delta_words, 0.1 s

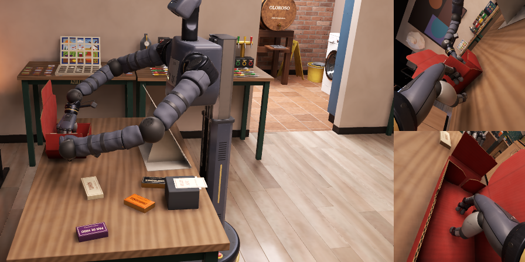R -547 772 1841, 0 100 0, -13 0 -99, 44, tips 16 15 125, 24 75 126, 6 73 126, -10 40 66, -21 39 60. L -485 730 1622, -31 81 50, 6 54 -84, 31, tips 15 -24 124, 23 -70 125, 6 -70 125, -10 -40 66, -22 -39 60. Base. Camera 790, 2 35 94, 100 -5 0

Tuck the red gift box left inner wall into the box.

R right 3 down 18 away 5 tipright 1 close 1i500497499m500499500r500500500l500500500 L left 5 up 12 away 21 tipaway 2 cw 1 tipright 3 open 2t500501500i500500500m500499500r500500500l500500499 B500500500
